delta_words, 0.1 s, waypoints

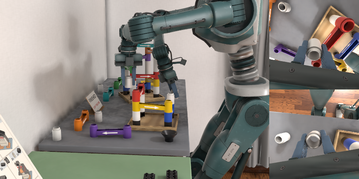R 183 391 1648, 33 94 6, 20 0 -98, 31. L -28 304 1502, -1 100 1, 99 1 14, 31. Base. Camera 486, 0 22 98, 100 1 0

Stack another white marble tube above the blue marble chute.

R left 16 up 68 near 56 ccw 4 close 31 L right 38 up 37 near 62 tipnear 1 close 31 B500500500
